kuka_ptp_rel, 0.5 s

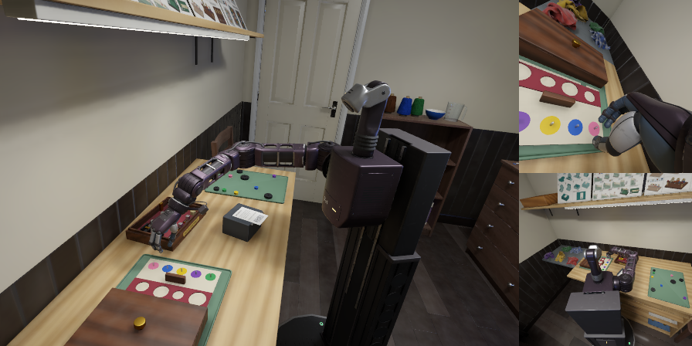R joints 85 24 -94 72 74 -45 18, 639 -26 74, 5 0 -100, 82 57 4, 21, tips 13 23 104, 20 57 106, 5 56 105, -8 34 56, -18 33 50. Torso joints 652. Base. Camera 566 743 669, -24 -88 -41, -97 22 8

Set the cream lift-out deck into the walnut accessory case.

PTP_REL {A1 -2.65, A2 -6.60, A3 5.86, A4 -8.23, A5 15.80, A6 -4.72, A7 -31.01}
